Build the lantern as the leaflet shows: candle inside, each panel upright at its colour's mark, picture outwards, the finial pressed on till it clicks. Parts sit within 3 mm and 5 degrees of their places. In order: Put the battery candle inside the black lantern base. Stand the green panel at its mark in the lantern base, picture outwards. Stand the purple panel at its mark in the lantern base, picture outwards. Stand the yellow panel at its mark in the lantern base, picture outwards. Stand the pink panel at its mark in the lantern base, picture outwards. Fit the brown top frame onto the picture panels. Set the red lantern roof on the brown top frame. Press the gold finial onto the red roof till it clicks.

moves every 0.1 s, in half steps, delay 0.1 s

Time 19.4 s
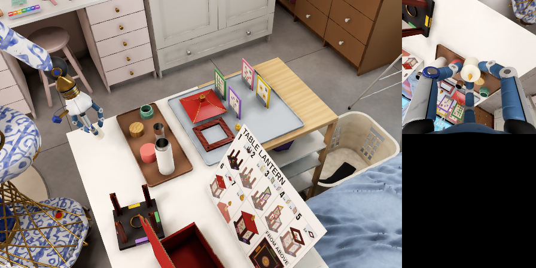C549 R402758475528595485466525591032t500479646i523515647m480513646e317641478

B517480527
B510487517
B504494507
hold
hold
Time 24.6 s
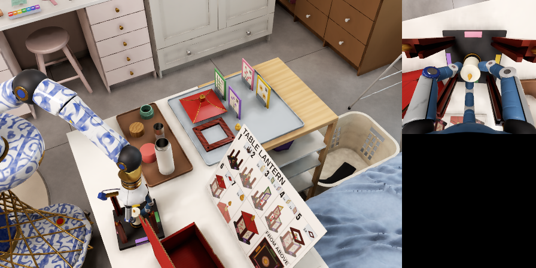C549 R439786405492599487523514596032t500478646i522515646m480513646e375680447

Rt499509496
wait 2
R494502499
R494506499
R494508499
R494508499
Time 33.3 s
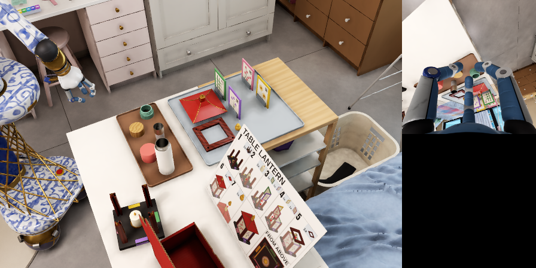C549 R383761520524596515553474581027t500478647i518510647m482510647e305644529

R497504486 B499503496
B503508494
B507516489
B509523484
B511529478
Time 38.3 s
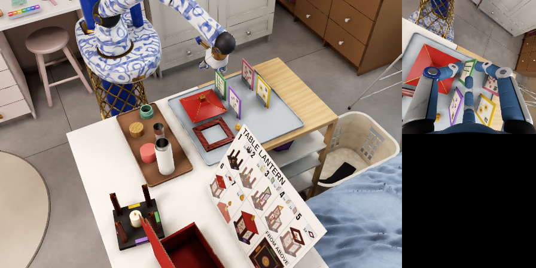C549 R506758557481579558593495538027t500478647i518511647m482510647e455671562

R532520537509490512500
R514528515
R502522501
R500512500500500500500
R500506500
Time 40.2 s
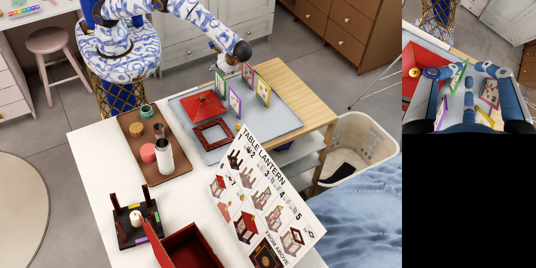C549 R513769563471574561590499543027t500478647i518511647m482511647e466686561

R501548498
R500534500
R500518500
hold
hold
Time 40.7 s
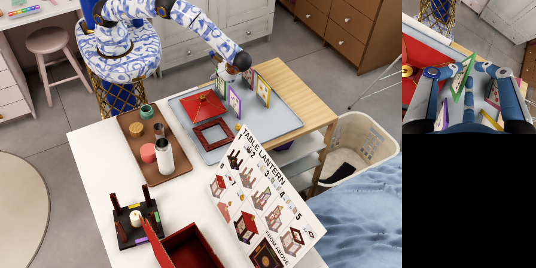C549 R513778563472575560590499543027t500478647i518511647m482511647e468692560

Rt500503500i497498500m502499500
Rt500505500i495497500m504498500
Rt500505500
Rt500505500i495497500m505497500
Rt500505500i495497500m505497500
Rt500505500i495497500
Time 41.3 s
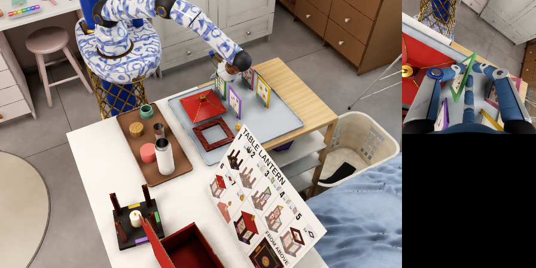C549 R513778563472575560590499543017t500484647i514508647m485509647e468692560

Rt500505500i495497500m505497500
Ri495497500m505497500
Rt500500499i494496499
Rt500504498i495496497m504497498
Rt500511494i489492492m510493493
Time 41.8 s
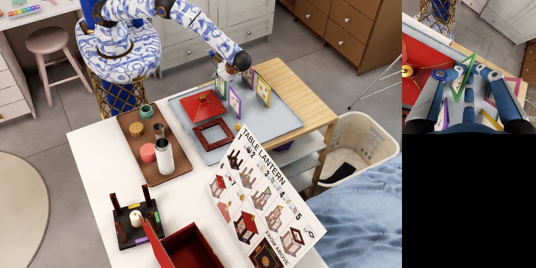C549 R513778562472575560590499543006t500487648i508505648m491506648e468692560

Rt500518491i484489487m516490488
Rt500519490i483488487m517489487
Rm518489487
Rm517489487
Rt500516491i484487487
hold
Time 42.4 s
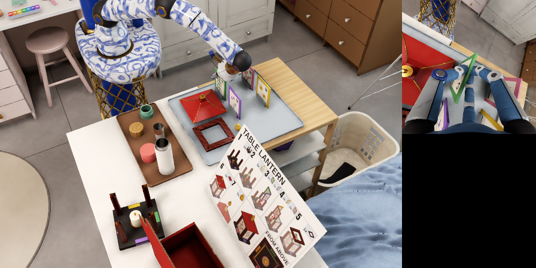C549 R513778563472575560590499543001t500489646i505505646m494505645e468692560

R500496500
R500476500
R499450502
R497422500t500517491i485486488
R497402498
R493394490498508499500e473442512
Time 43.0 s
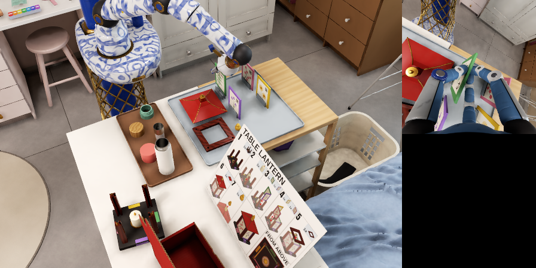C549 R513769563472575560590499543001t500489646i505504646m494505645e465686561

R488398476495518496500i482488486
R480422457489536494500
R471448438485552494500
R466468429483560492500
R467482428482560491500
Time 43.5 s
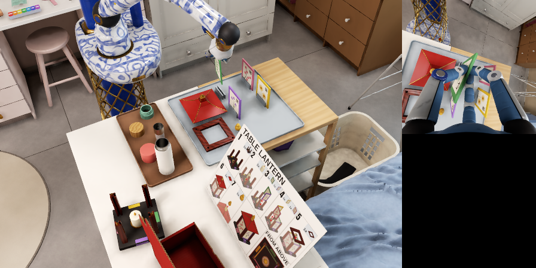C549 R509747554490580559598498519001t500489647i505505646m494505645e453668562

R468488426483560490500
R467488428481560488500
R465488426481560488500
R465488426482560487500
R466488425484560485500
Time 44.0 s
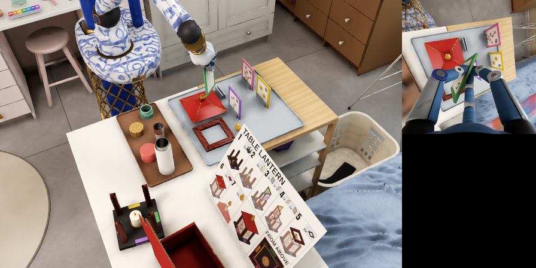C549 R501743534527588540593488465001t500489647i505505646m494505645e436654566

R468488423485560486500
R466488422486560485500
R464488418486560485500
R463486412490560487500
R464486408494560488500e490494507
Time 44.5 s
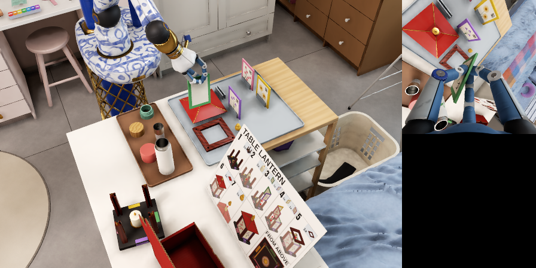C549 R493740512551586505558470425001t500489647i505505646m494505645e424646571

R462486404499558492500
R462486401504556495500
R463484402506554495500
R463486402508554493500
R462486401508554493500
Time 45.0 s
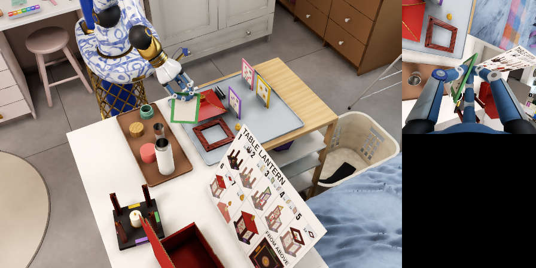C549 R482736486552582478510468406001t500489647i505505646m494505645e424647569

R463486402506552492500
R464486401504550491500
R463484402504550488500
R463484402504550488500
R463486402504550488500
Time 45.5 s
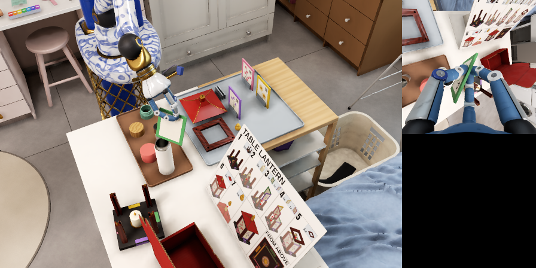C549 R472732459544580459463475411001t500489647i505505646m494505645e429653560

R464486401504548488500
R464486401505548486500
R463486400505548486500
R463484400505548486500
R464484398502546484500
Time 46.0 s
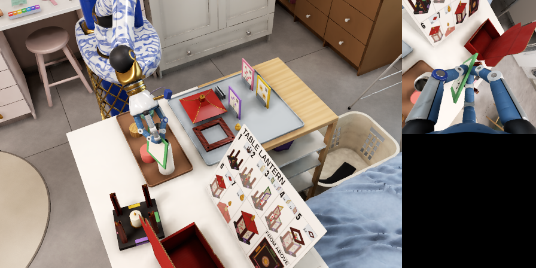C549 R461728432532578447425486435001t500489647i505505646m494505645e434666546

R464488401500546483500
R468498413499540484500
R477510430498532486500
R487520460497520490500
R496524485
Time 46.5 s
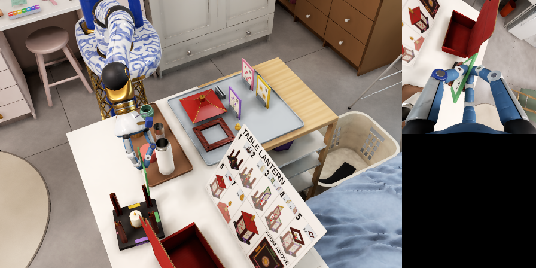C549 R451727408520576438405499468001t500489647i505505646m494505645e429688528

R501516498
R502510501
R500504500
R500502500
hold
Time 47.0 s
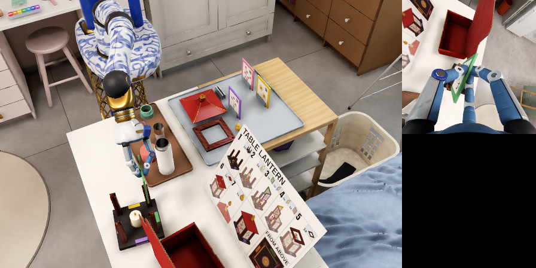C549 R451731406520575437404500471001t500489647i505505646m494505645e429690527

hold
hold
R498518503498498496500
R497538508495494494500e517474520
R496540509492494494500e517474520
R497532508494496495500
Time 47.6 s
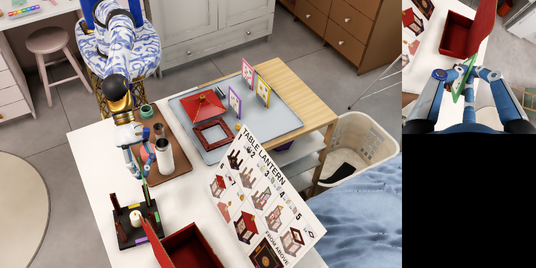C549 R451735407522573436405502469001t500489647i505505646m494505645e431687529

R498522506498498496500
R499510502
R499504502
R500502500498500499500
hold
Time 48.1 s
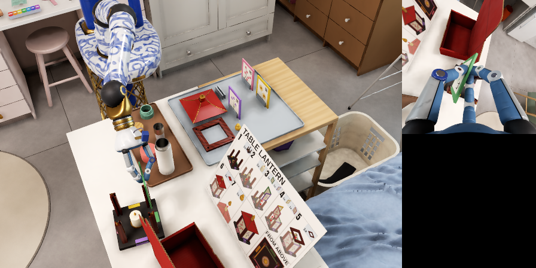C549 R450740408526571434406504467001t500489647i505505646m494505645e431685531

hold
R499500502
hold
hold
hold
R499504502
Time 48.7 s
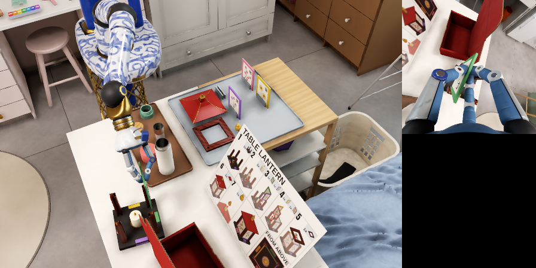C549 R450740408526570434406504467001t500489647i505505646m494505645e431684531

R495508504
R495508504
R493508502
R493510502
R495508504
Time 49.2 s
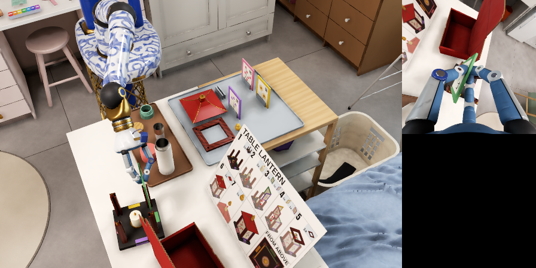C549 R449743409526570434406504467001t500489647i505505646m494505645e431684531

R498508503
R499510502
R498512499
R498510499
R500508500
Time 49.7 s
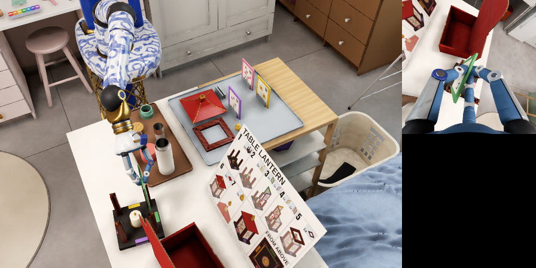C549 R448745409526570434406504467001t500489647i505505646m494505645e431684531

R499506502
R499506502
R499506502
R500508503
R499508502
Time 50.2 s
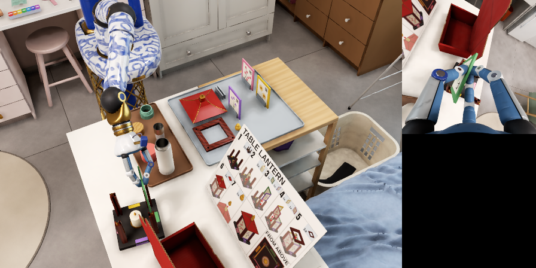C549 R448747409526570434406504467001t500489647i505505646m494505645e431684531

R501508498500500503500
R502508497504502505500
R505508496505502504500
R504508498503500502500
R501506498502500501500
